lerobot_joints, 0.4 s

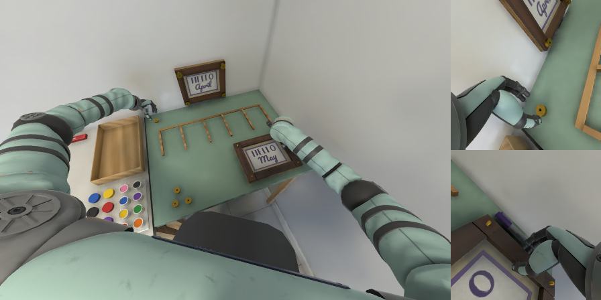R joints 47 22 -47 75 54 -125 148, 541 -180 30, 1 0 -100, 49 -87 0, 28, tips 13 18 105, 18 58 105, 3 59 105. L joints 52 65 -67 52 103 -34 7, 585 516 60, 0 0 -100, -100 -6 0, 42, tips 13 -12 104, 18 -67 106, 3 -67 105. Torso joints 300. Base. Head 12 53. Camera 101 17 615, 52 12 -84, 21 -98 -1
{"right_j1.pos": 47.3, "right_j2.pos": 22.0, "right_j3.pos": -47.2, "right_j4.pos": 74.9, "right_j5.pos": 54.0, "right_j6.pos": -125.1, "right_j7.pos": 148.5, "right_grip.pos": 35, "right_thumb_x.pos": 12.9, "right_thumb_y.pos": 17.8, "right_thumb_z.pos": 104.5, "right_index_x.pos": 17.7, "right_index_y.pos": 58.3, "right_index_z.pos": 105.4, "right_middle_x.pos": 2.9, "right_middle_y.pos": 58.8, "right_middle_z.pos": 105.2, "left_j1.pos": 52.0, "left_j2.pos": 65.1, "left_j3.pos": -66.7, "left_j4.pos": 52.0, "left_j5.pos": 102.5, "left_j6.pos": -34.0, "left_j7.pos": 6.8, "left_grip.pos": 52, "left_thumb_x.pos": 13.0, "left_thumb_y.pos": -12.1, "left_thumb_z.pos": 104.4, "left_index_x.pos": 18.2, "left_index_y.pos": -66.8, "left_index_z.pos": 105.7, "left_middle_x.pos": 3.3, "left_middle_y.pos": -66.5, "left_middle_z.pos": 105.1, "t1.pos": 299.8, "forward.pos": 0.0, "left.pos": 0.0, "turn_left.pos": 0.0, "pan.pos": 12.1, "tilt.pos": 53.4}

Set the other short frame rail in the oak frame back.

{"right_j1.pos": 47.3, "right_j2.pos": 22.0, "right_j3.pos": -47.2, "right_j4.pos": 74.9, "right_j5.pos": 54.0, "right_j6.pos": -125.2, "right_j7.pos": 148.5, "right_grip.pos": 48, "right_thumb_x.pos": 12.8, "right_thumb_y.pos": 12.1, "right_thumb_z.pos": 104.7, "right_index_x.pos": 17.7, "right_index_y.pos": 64.8, "right_index_z.pos": 105.4, "right_middle_x.pos": 2.8, "right_middle_y.pos": 65.2, "right_middle_z.pos": 105.3, "left_j1.pos": 52.0, "left_j2.pos": 65.1, "left_j3.pos": -66.7, "left_j4.pos": 52.0, "left_j5.pos": 102.5, "left_j6.pos": -34.0, "left_j7.pos": 6.8, "left_grip.pos": 53, "left_thumb_x.pos": 13.1, "left_thumb_y.pos": -11.7, "left_thumb_z.pos": 104.4, "left_index_x.pos": 18.1, "left_index_y.pos": -67.6, "left_index_z.pos": 105.7, "left_middle_x.pos": 3.3, "left_middle_y.pos": -66.1, "left_middle_z.pos": 105.1, "t1.pos": 299.8, "forward.pos": 0.0, "left.pos": 0.0, "turn_left.pos": 0.0, "pan.pos": 12.1, "tilt.pos": 53.4}
